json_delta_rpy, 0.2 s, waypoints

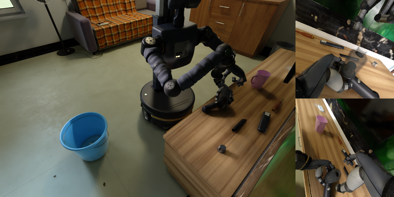R 475 102 656, 0 0 -100, 64 77 0, 75, tips 15 2 125, 24 92 125, 6 92 125, -10 40 66, -21 39 60. L 476 103 505, 44 -75 -50, -86 -50 0, 46, tips 15 -14 124, 21 -74 125, 4 -76 125, -13 -74 122, -27 -72 109. Base. Camera 858 -634 1171, -66 32 -68, 46 89 -2

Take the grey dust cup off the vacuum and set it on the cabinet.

{"right": {"position": {"x": 0.0, "y": 0.1, "z": -42.6}, "grip": 0.62, "thumb": {"thumb_x": 0.0, "thumb_y": 9.2, "thumb_z": 0.5}, "index": {"index_x": 0.0, "index_y": -5.6, "index_z": 0.5}, "middle": {"middle_x": 0.0, "middle_y": -4.0, "middle_z": 0.0}, "ring": {"ring_x": -0.2, "ring_y": 0.5, "ring_z": -1.3}, "little": {"little_x": 0.1, "little_y": -0.1, "little_z": -1.4}}, "left": {"position": {"x": 0.3, "y": 0.2, "z": 0.8}, "rotation": {"roll": -0.3, "pitch": -0.1, "yaw": 0.1}, "grip": 0.33, "thumb": {"thumb_x": 2.4, "thumb_y": -36.4, "thumb_z": -9.8}, "index": {"index_x": -0.6, "index_y": 20.6, "index_z": -5.0}, "middle": {"middle_x": 0.3, "middle_y": 10.3, "middle_z": -2.3}, "ring": {"ring_x": 0.9, "ring_y": 5.7, "ring_z": -1.0}, "little": {"little_x": -0.1, "little_y": 0.3, "little_z": 0.0}}}
